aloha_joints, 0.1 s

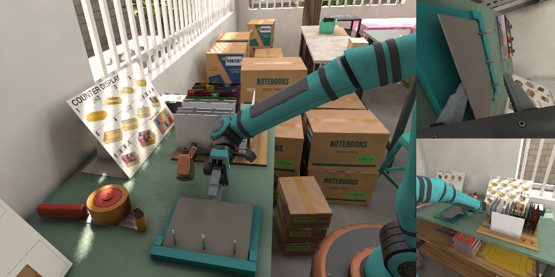R joints 27 4 121 69 86 -36, 629 -52 879, 30 90 -33, 10 32 94, 55. Base. Camera 669 472 1369, -5 -86 -51, -99 9 -5
[0.464, 0.064, 2.113, 1.212, 1.494, -0.620, 0.50, 0.000, 0.000, 0.000]

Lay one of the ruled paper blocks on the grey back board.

[0.448, 0.035, 2.080, 1.073, 1.417, -0.540, 0.50, 0.000, 0.000, 0.000]
